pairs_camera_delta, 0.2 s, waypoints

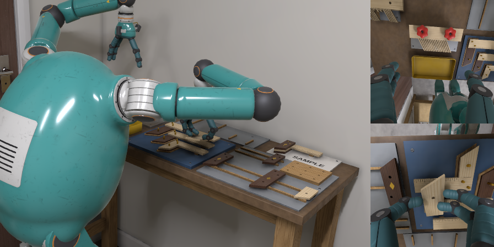R 45 48 1604, -8 94 34, -79 -26 55, 29, tips 0 -25 129, 12 27 132, -12 16 128. L -231 -243 1819, -6 94 34, 79 25 -56, 126, tips 0 75 145, 12 -74 147, -12 -74 147. Base. Camera 640, 5 -94 -34

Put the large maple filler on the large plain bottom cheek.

R: position x=-66 y=-28 z=+66 rotation rx=-0.4 ry=+1.2 rz=+0.6 grip=-15 thumb thumb_x=+0 thumb_y=+7 thumb_z=-3 index index_x=+0 index_y=-13 index_z=-5 middle middle_x=+0 middle_y=+0 middle_z=+0 | L: position x=+0 y=+0 z=+0 rotation rx=-0.2 ry=+0.0 rz=-0.2 | base forward=-1 left=+0 turn_left=+0.0
